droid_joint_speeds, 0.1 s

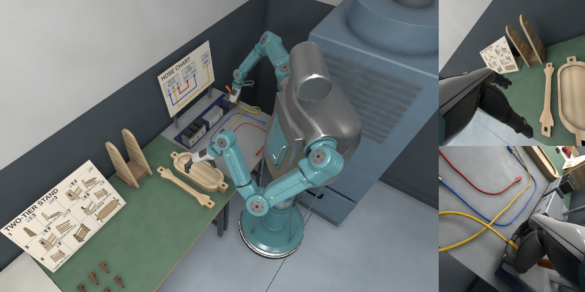R joints 69 93 -127 85 141 -24 -97, 194 -575 33, -18 -26 -95, 66 68 -31, 2, tips 21 35 106, 19 58 107, 6 45 63. L joints 45 8 -41 113 11 -112 45, 469 62 286, 0 0 -100, -100 0 0, 96, tips 15 12 123, 21 -106 124, 4 -106 125. Torso joints 456. Base. Camera 475 750 1315, -8 -61 -79, -99 13 0

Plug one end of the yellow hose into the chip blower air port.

[0.01, -0.03, -0.02, -0.08, 0.10, -0.04, -0.09, 1.00, 0.005, -0.196, 0.109, -0.038, 0.191, 0.134, 0.000, 0.000, 0.000, 0.01, -0.01, -0.01, -0.01, -0.01, 0.00, 0.00, 0.00, 0.000, 0.000, 0.000, 0.000, 0.000, 0.000, 0.000, 0.000, 0.000, 0.000, 0.000, 0.000, 0.00]
